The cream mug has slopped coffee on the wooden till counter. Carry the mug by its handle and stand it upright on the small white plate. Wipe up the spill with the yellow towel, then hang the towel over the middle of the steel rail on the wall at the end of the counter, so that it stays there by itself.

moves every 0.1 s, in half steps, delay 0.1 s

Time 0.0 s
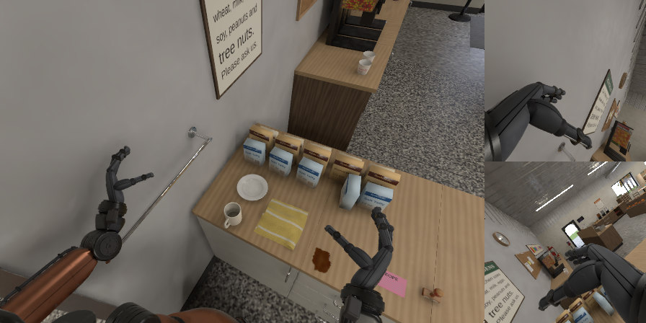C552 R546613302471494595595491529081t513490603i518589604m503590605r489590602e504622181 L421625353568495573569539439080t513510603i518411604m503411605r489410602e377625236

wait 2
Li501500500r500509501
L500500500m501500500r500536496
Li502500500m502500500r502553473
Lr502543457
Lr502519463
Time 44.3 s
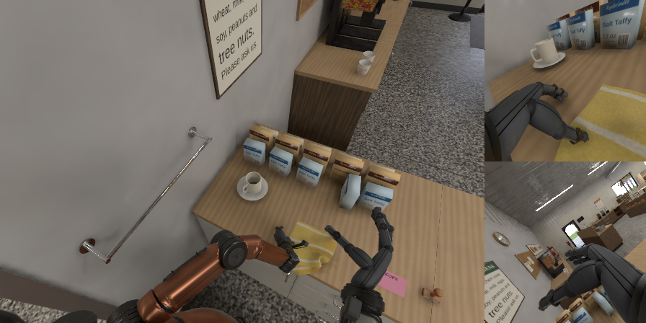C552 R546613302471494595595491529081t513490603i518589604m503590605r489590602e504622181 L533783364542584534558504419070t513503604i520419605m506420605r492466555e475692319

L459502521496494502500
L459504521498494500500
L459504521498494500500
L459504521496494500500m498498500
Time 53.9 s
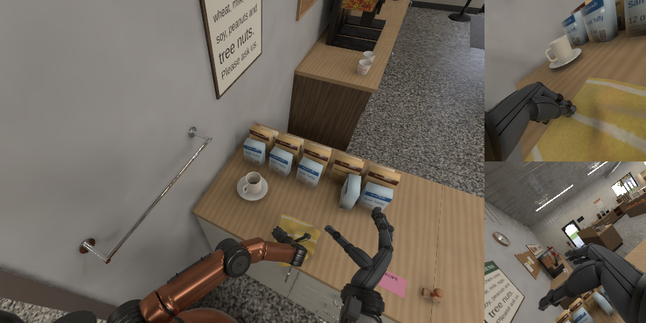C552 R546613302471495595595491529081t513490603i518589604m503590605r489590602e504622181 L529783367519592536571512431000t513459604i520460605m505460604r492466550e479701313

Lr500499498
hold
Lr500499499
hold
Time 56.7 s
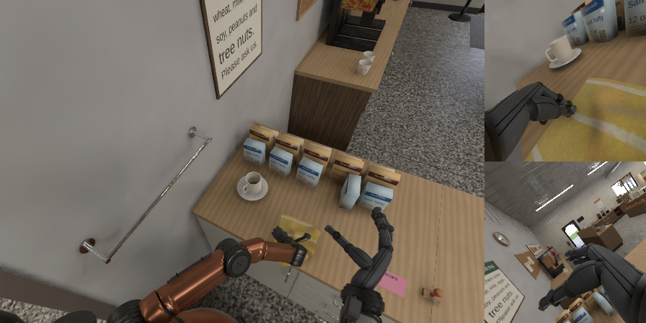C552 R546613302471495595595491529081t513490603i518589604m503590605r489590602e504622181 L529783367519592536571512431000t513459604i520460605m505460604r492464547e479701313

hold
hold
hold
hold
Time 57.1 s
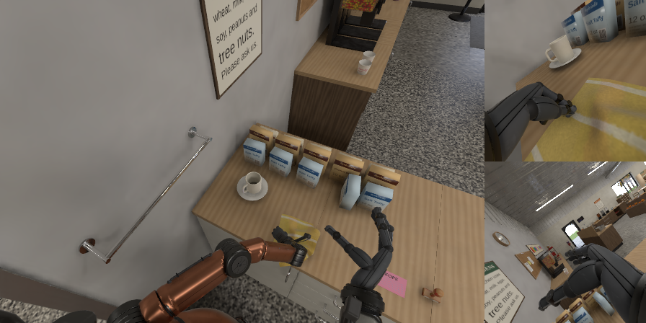C552 R546613302471495595595491529081t513490603i518589604m503590605r489590602e504622181 L529783367519592536571512431000t513459604i520460605m505460604r492464547e479701313

hold
hold
hold
hold
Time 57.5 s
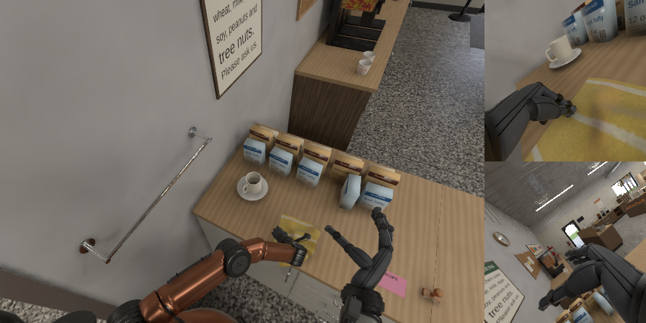C552 R546613302471495595595491529081t513490603i518589604m503590605r489590602e504622181 L529783366519592536571512431000t513459604i520460605m505460604r492464547e479701313

hold
hold
hold
hold
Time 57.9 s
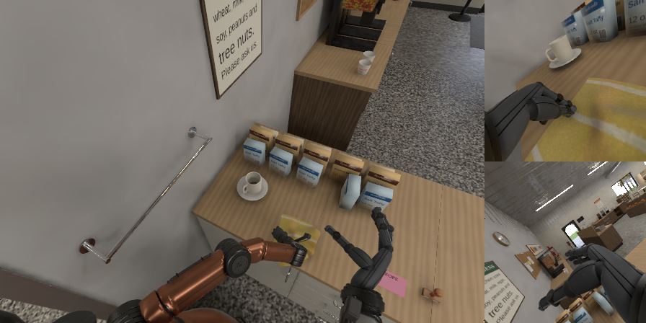C552 R546613302471495595595491529081t513490603i518589604m503590605r489590602e504622181 L529783366519592536571512431000t513459604i520460605m505460604r492464547e479701313

hold
hold
hold
L500506498496502498500t505467480i495514492m499512492
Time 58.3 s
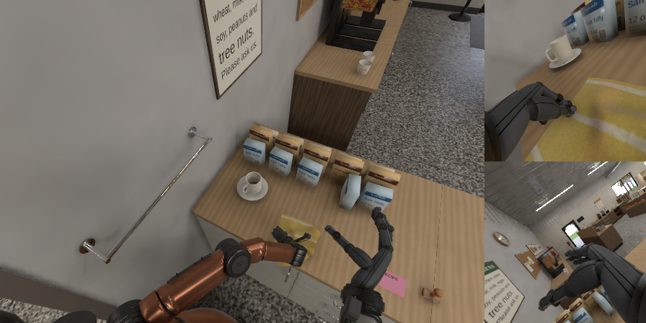C552 R546613302471494595595491529081t513490603i518589604m503590605r489590602e504622181 L529783366519592536571512431000t513459604i520460605m505460604r492464547e479701313

L500510498494504496500t502488494i500497500m500495500r500501503
L502510496492504496500t500519502i503473503m501471503r500503506
L504510494492502496500t500544501i502462501m501461502r500501505
L502508494494502494500i500471500m500461502r500501505
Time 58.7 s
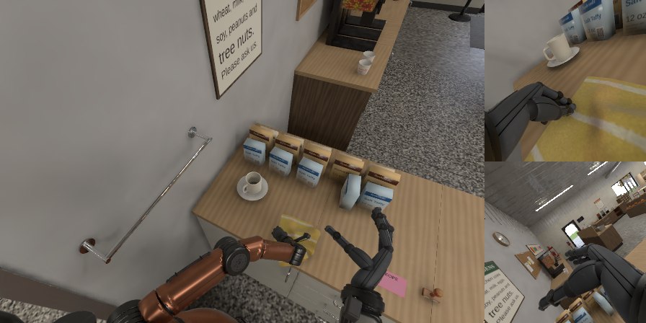C552 R546613302471494595595491529081t513490603i518589604m503590605r489590602e504622181 L530783366522592532570508429005t514464605i522445607m505448604r492466551e478699315

L502510494494504494500t499539498i498481497m499468498r500500504
L504510494492504496500t496529495m500490499
L502508496492504496500t494521494i498496499m500501500
L500504496494504496500
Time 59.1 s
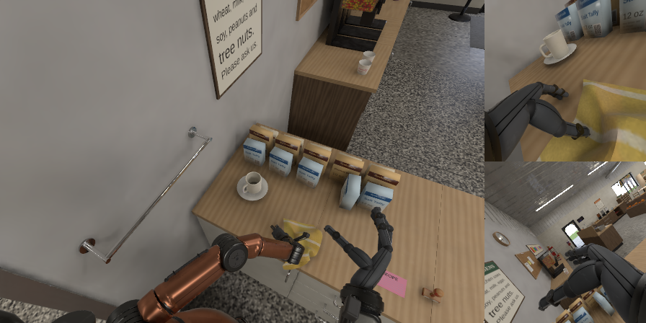C552 R546613302471495595595491529081t513490603i518589604m503590605r489590602e504622181 L530784365526593527568502427079t515507604i521419605m506412604r492466555e477696317

L502504496494504494500t498497501m500507502
Lt500491503m499508502
L504506496t501490503m499509502
Lm499510502
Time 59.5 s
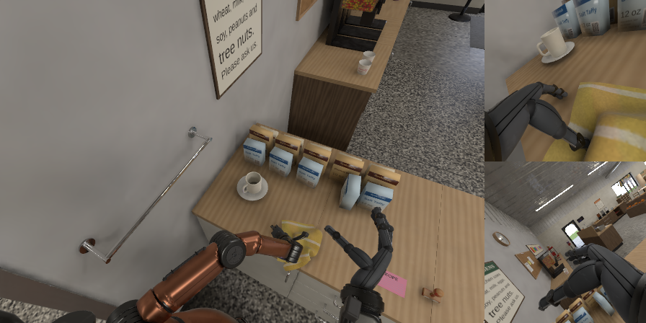C552 R545613302471495595595491529081t513490603i518589604m503590605r489590602e504622181 L530783365528593525567499426079t512507603i520419605m506413604r492466555e476695318

L506508494m498510502
L506508494m498510501
Lm498510501
L504508494m498511501
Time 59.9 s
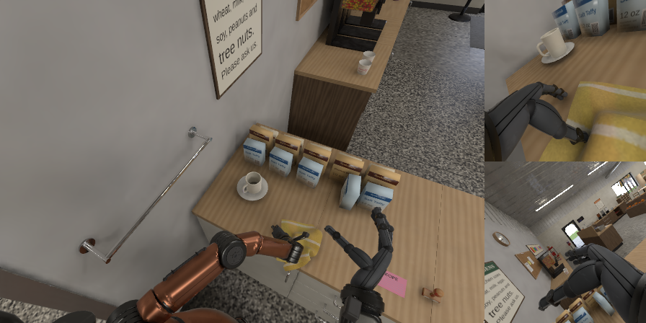C552 R545613302471495595595491529081t513490603i518589604m503590605r489590602e504622181 L531783365528593525567500426073t512503604i520419605m506416605r492466555e476695318

L506508492
hold
L504508492m498508501
L504508494
